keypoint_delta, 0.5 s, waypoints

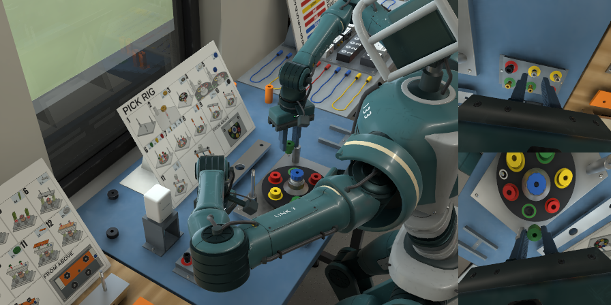R 151 861 1094, 0 100 0, -89 0 -45, 26. L -40 912 807, 1 100 0, -56 0 -83, 29. Base. Camera 1780, -1 63 78, 100 1 0

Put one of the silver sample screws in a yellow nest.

R519548482489500494510500505 L500500500500500500500501500 B500500500
